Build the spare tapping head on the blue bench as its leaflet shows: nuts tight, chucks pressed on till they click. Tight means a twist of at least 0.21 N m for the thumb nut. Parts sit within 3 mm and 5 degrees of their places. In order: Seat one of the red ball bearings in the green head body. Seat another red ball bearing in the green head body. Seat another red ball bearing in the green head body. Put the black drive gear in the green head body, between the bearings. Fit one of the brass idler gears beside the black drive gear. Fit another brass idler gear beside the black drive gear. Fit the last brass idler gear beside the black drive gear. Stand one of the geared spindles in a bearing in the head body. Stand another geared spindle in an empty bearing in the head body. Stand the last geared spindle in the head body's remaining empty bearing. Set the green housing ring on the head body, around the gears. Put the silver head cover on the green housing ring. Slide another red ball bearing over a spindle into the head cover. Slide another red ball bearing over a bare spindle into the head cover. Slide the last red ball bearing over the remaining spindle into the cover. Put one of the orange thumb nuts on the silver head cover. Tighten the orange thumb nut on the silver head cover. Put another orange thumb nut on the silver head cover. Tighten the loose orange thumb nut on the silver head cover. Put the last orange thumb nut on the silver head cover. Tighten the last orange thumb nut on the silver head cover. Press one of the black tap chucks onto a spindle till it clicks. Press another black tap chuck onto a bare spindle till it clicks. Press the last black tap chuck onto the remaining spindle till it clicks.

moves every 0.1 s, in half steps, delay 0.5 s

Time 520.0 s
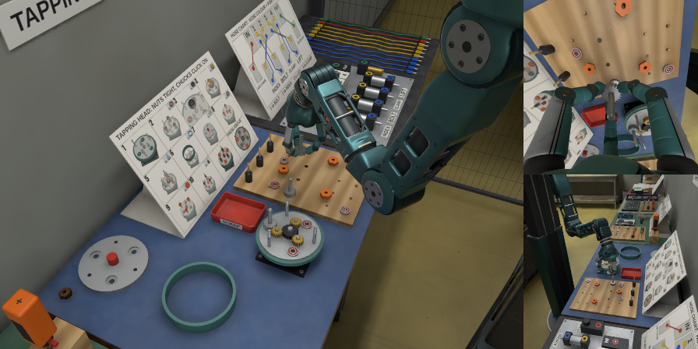C543 R523679470500600500529500404023t500481652i518510652m483510652e559644398

R485494395498490499500
R485494395498490499500
R487496395497490501500
R489502402497490501500
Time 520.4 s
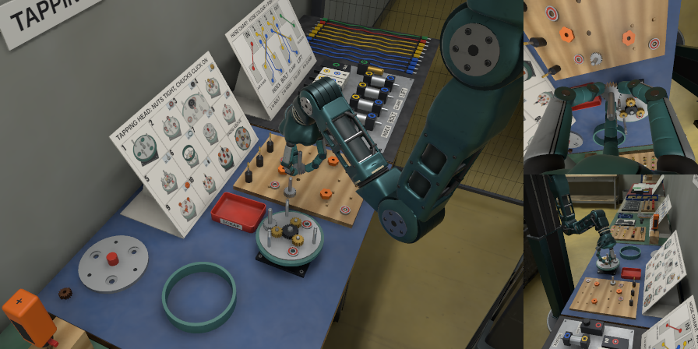C543 R521676448500600501537501407023t500481652i518510652m483510652e565647385

R490514413498490499500
R491546443498488499500
R494574471498488499500
R499576489497490501500
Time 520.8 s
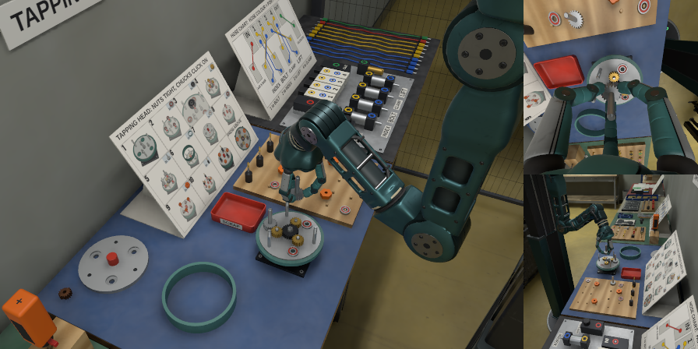C543 R518675425500600501544501410023t500481652i518510652m483510652e574647376

R499562497499490502500
R500536500
hold
hold
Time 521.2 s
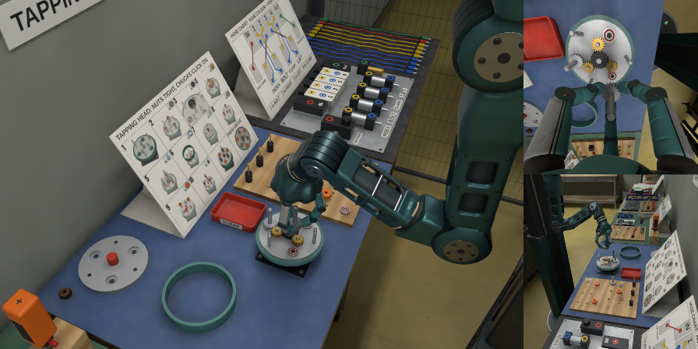C543 R516679407500600501551501414023t500481652i518510652m483510652e583646375

hold
R499502502
R499508502
R501510503
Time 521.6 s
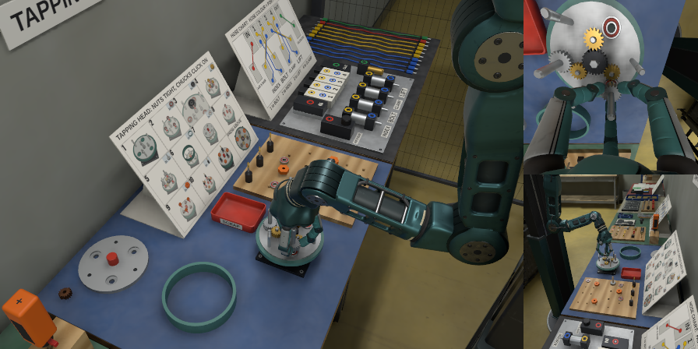C543 R515692406500600500557500418023t500481652i518510652m483510652e588646373

R502510501
R500510500
R498508499
R500506500
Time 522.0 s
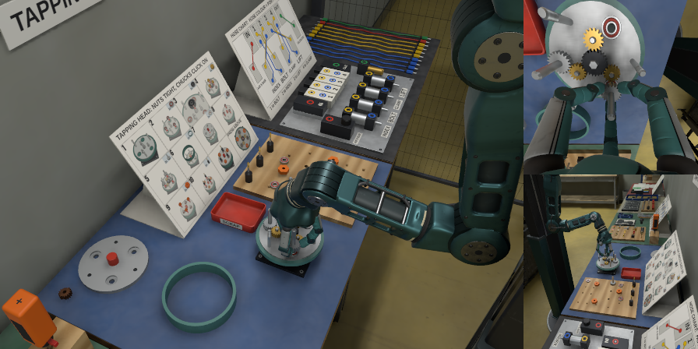C543 R515693406500600500557500418023t500481652i518510652m483510652e588645373

R500504500
R500504500
hold
hold
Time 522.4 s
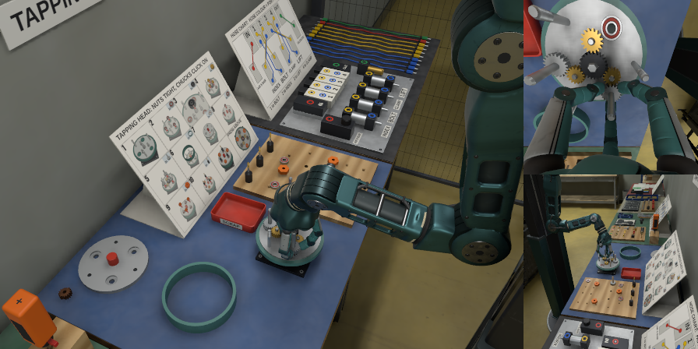C543 R516695406500600500557500418023t500481652i518510652m483510652e588645373

Rt500509496i488493494m512494494
Rt500503499i496497498m504498498
Rt500499500i501500500m499500500
Rt500499500
